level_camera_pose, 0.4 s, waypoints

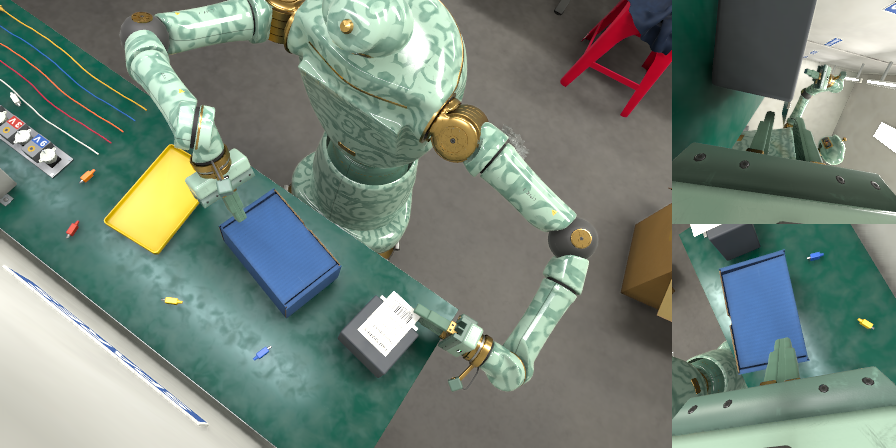R -109 909 395, 30 89 -35, -77 0 -64, 0. L 262 1002 228, -85 1 52, 0 -100 0, 27. Base. Camera 1078, 8 92 39, 100 -9 0
R473727349530589465423500436000 L565751307415501552500400500027 B500500500

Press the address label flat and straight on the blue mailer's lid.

L563750308415501552499400501027
